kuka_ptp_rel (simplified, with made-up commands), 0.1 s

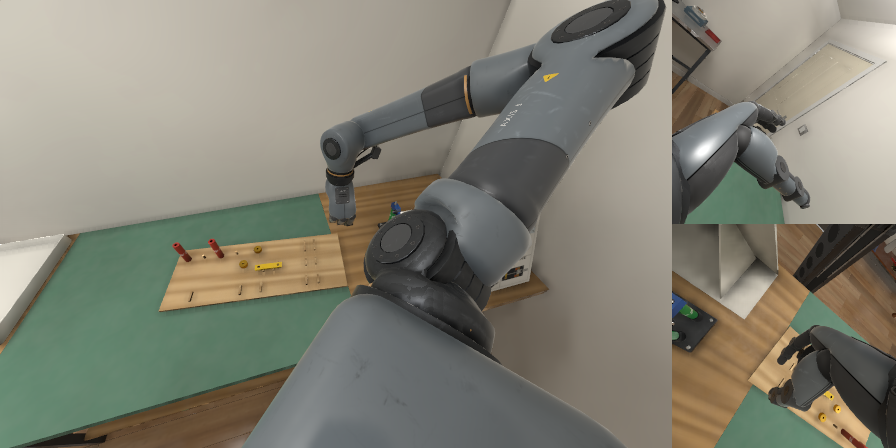R joints 49 130 -78 121 -65 59 42, 333 -456 1026, 41 -37 -83, -57 61 -55, 23, tips 17 19 124, 26 73 125, 6 43 75, -13 40 67. L joints -46 80 68 137 -122 34 -40, 486 277 1347, 75 -67 -2, -66 -74 11, 96, tips 17 13 122, 29 -106 123, 6 -107 125, -18 -107 121. Torso joints 723. Base. Head -57 48. Camera 94 -66 1477, 37 -56 -74, -83 -55 0

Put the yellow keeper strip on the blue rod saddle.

R: PTP_REL {A1 0.20, A2 -3.10, A3 1.19, A4 -0.69, A5 0.80, A6 -0.49, A7 2.64}
R: GRIP(23.2)
L: PTP_REL {A1 0.02, A2 0.06, A3 -0.03, A4 -0.03, A5 -0.03, A6 0.01, A7 0.05}
